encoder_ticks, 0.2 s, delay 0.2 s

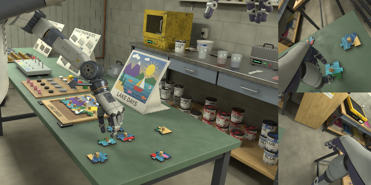R joints 110 17 -82 83 -106 91 -116, 608 -14 468, 0 0 -100, 100 0 0, 96, tips 15 -12 123, 21 106 124, 4 106 125, -13 107 122, -28 104 102. L joints 47 80 -84 115 -94 26 151, 397 296 42, 0 0 -100, -58 82 0, 18, tips 15 -24 124, 15 -70 125, 6 -43 74, -10 -40 66, -21 -39 59. Torso joints 790. Camera 247 -568 478, 27 91 -31, 96 -26 7
3304,2246,1120,2992,841,3087,730,96,15,-12,123,21,106,124,4,106,125,-13,107,122,-28,104,102,2580,2961,1098,3358,975,2348,3766,18,15,-24,124,15,-70,125,6,-43,74,-10,-40,66,-21,-39,59,790

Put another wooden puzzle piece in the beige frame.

3304,2246,1121,2992,841,3087,730,96,15,-12,123,21,106,124,4,106,125,-13,107,122,-28,104,102,2577,2959,1096,3355,973,2342,3765,16,15,-26,124,15,-67,125,6,-43,74,-10,-40,66,-21,-39,59,790
